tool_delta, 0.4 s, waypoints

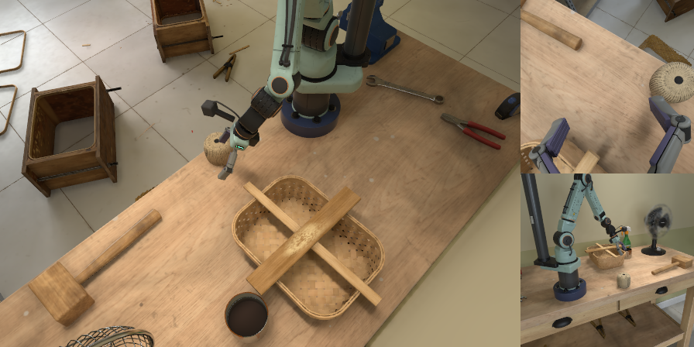R -113 697 491, -52 85 -2, -4 0 100, 88. Camera 854, -3 84 54, 100 4 0

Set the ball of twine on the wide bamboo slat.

R491597541477513532501
